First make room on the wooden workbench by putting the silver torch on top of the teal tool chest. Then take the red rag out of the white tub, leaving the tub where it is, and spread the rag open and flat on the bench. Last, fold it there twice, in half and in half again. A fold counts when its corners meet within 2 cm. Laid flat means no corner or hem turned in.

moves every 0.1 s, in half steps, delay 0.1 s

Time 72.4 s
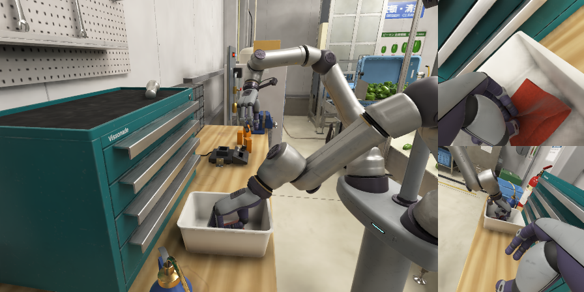C519 R531561485515597482452491413045t516521637i525582638m505582638r489530588 L506610388495599488600505499005t517457634i524435636m505434635r489473576

Lt499505502m500499502r500499497
Li500499501r500499501
Lt499505502r500499504
Lt500499500i500502500m500502500r500499505
L500512500t501490497i499507498m500506498r500500502
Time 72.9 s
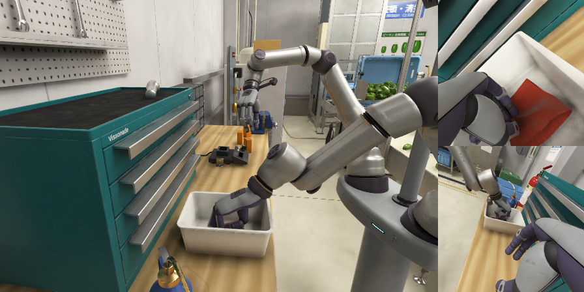C519 R531561485515597482452491413045t516521637i525582638m505582638r489530588 L507610388495599488600505499006t517458635i524435637m506435636r489472576

Lt502481492i499511496m500511495r500500498
L503510500i499511496r500500495
Lm500508497r500500495
Lr500500496
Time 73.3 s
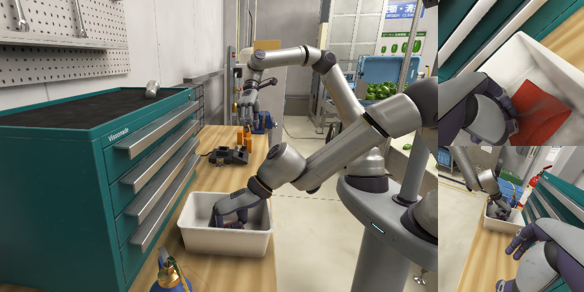C519 R531561485515597482452491413045t516521637i525582638m505582638r489530588 L506610388495599488600505499000t518453634i523438636m505439635r489471574

L502510501t502484493
Li499510497m500508497r500501498
hold
L502500501t502483493i499511496
L503482500m500508496
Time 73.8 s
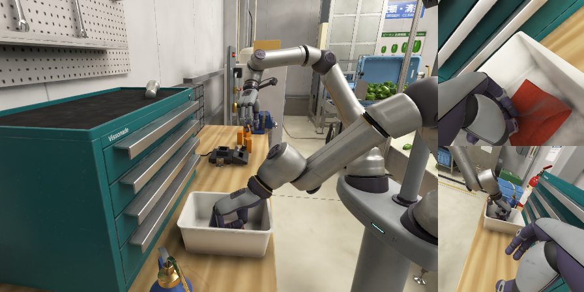C519 R531561485515597482452491413045t516521637i525582638m505582638r489530588 L506610388495599488600505499000t518454634i523439637m506440635r489472570

L500464500i499511496m500508496
L500454500t501483493
L500452500
L500450500500498497500t501482493i499512496
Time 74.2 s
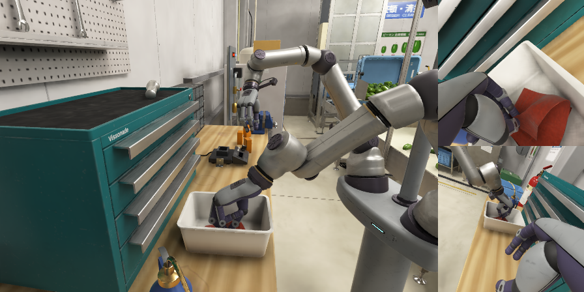C519 R531561485515597482452491413045t516521637i525582638m505582638r489530588 L507601388496599488600504499000t518453634i523438637m506441635r489472570

L498436499
L498416499499500494500m500508496
L498402499498500493500t502481492i499513495
L498394503501498493500
